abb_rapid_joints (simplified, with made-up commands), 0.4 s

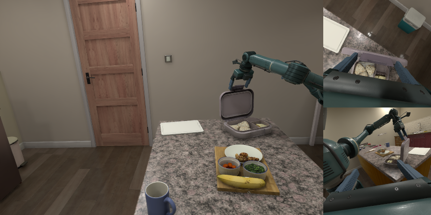R joints 36 24 -10 108 -61 88 -44, 383 -75 255, -27 96 -7, 96 27 1, 110. L joints -39 117 53 90 -69 75 -1, 519 373 262, 38 -15 -91, -38 -93 -1, 107. Torso joints 503. Base. Camera -221 1544 597, 76 -57 -32, -62 -78 -7
T_ROB_R: MoveAbsJ [36.0,23.7,-10.0,107.7,-60.6,87.7,-43.9], v10, fine, tool0;
T_ROB_R: g_MoveTo 110.0;
T_ROB_L: MoveAbsJ [-39.5,117.5,52.7,90.0,-69.0,74.9,-0.5], v10, fine, tool0;
T_ROB_L: g_MoveTo 106.8;
Set_torso [503.2];
Set_base [0.0,0.0,0.0];

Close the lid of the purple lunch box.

T_ROB_L: MoveAbsJ [-39.4,117.3,52.7,90.2,-69.1,74.9,-0.5], v10, fine, tool0;
T_ROB_L: g_MoveTo 100.8;
